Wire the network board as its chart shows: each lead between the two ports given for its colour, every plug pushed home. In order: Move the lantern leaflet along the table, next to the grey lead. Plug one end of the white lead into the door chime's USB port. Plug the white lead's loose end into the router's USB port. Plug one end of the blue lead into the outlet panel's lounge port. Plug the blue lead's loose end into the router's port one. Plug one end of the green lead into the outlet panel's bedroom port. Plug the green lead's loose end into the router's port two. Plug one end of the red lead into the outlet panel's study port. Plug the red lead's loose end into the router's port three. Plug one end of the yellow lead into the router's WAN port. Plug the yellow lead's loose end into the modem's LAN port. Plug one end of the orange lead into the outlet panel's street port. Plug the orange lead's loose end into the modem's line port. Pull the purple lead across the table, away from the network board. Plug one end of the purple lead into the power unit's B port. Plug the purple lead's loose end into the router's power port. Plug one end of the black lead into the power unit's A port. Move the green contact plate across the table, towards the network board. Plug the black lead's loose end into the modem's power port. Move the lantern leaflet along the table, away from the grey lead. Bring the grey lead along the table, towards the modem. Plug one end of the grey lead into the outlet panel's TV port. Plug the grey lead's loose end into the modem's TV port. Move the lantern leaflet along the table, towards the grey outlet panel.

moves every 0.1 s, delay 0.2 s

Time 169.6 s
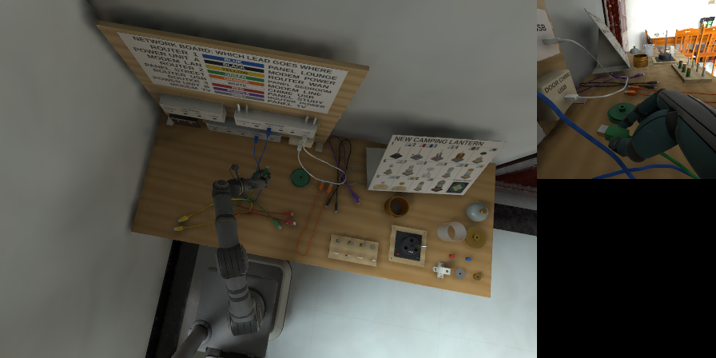C578 R502816324532565570591499459004t514527604i515550605m506538552e477739240

R514509558501485500500i501480491
R513504549
R509500532
hold
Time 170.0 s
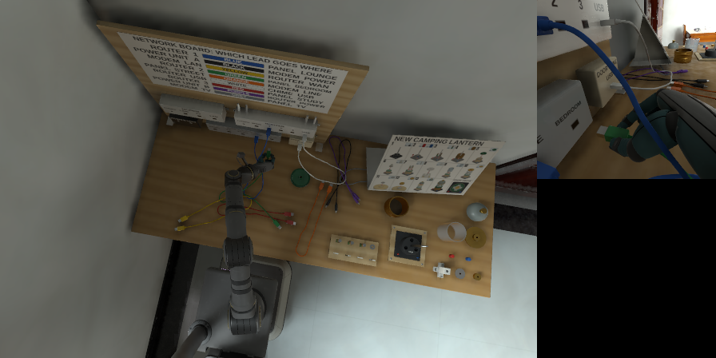C578 R506820344515565575598500480004t513527604i515549605m506538552e481748247

R503499505
Rt502517494i500484493
Rt502510497i499489496
Rt502508498i500491497
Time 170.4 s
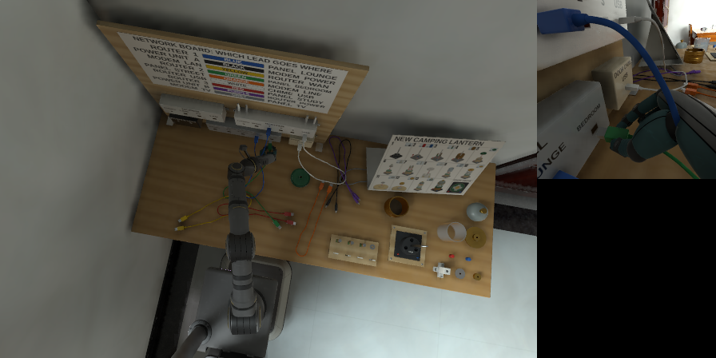C578 R507820350514564575598500481004t512527604i516549605m506538552e482753250

hold
R501500500500502502500t501509498
R501500501500505505500
R501500501501507507500
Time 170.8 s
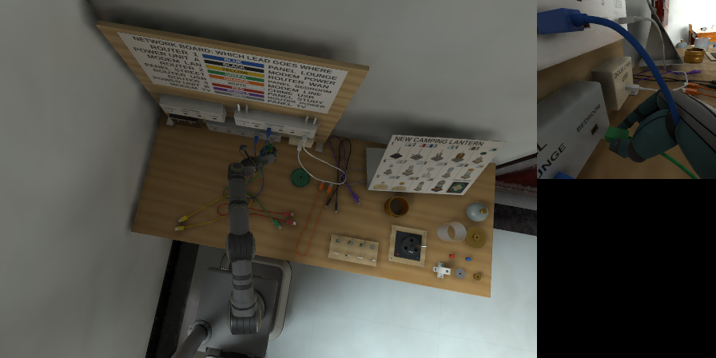C578 R507820350514564576598500481006t512526604i514549605m506538552e482754250

R501500502502508508500
R501500501502507507500
R501500501501505505500
hold
